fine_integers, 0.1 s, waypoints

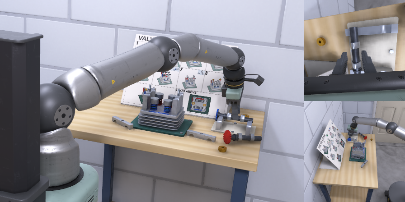R 753 -368 52, 29 -14 -95, -96 0 -30, 32. Camera -808 -461 545, 92 24 -29, 28 -96 8
75260,-36804,5170,-20921,21391,-4670,3155

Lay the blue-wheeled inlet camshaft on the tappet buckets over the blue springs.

75262,-36803,4170,-20995,21289,-4594,3155
